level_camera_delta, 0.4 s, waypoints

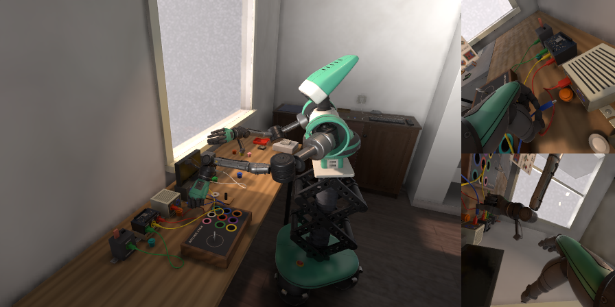R -106 469 1182, -97 14 -19, 13 -35 -93, 96, tips 15 -12 123, 21 106 124, 4 106 125, -13 107 122, -28 104 102. L -167 691 945, -11 99 11, 36 -7 93, 0, tips 17 -38 107, 19 -53 109, 7 -45 64, -10 -43 57, -22 -41 52. Base. Camera 746, 0 41 91, 100 0 0

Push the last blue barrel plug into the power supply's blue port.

R500500500t500500500i500500500m500500500r500500500l500500500 L466513518503504494501t500496498i500504498m500501503r500501502l501501502 B500500500
